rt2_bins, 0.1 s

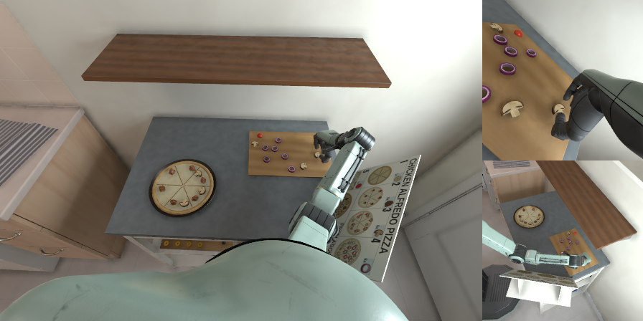R 781 -23 21, 2 1 -100, 82 57 2, 20, tips 22 29 128, 23 83 130, 8 52 89, -13 49 79. Base. Head 26 54. Camera 96 32 772, 53 26 -81, 44 -90 0

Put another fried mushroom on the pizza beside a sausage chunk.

0 128 128 125 128 128 128 211 128 128 128 128 128 128 128 128 128 128 128 128 128 128 128 128 128
